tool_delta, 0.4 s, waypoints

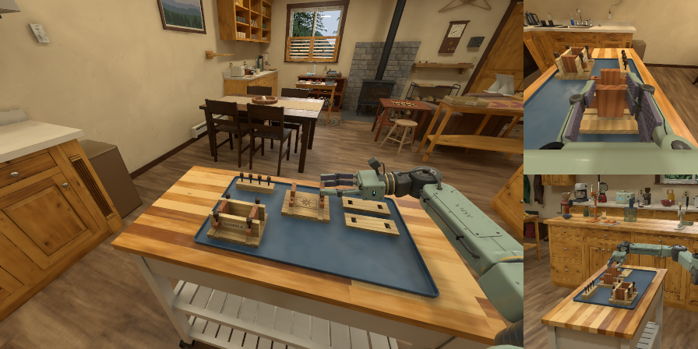R 202 354 479, -95 22 24, 24 0 97, 49. Base. Camera 1371, 0 54 84, 100 0 0

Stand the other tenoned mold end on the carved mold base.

R498500501500500500495
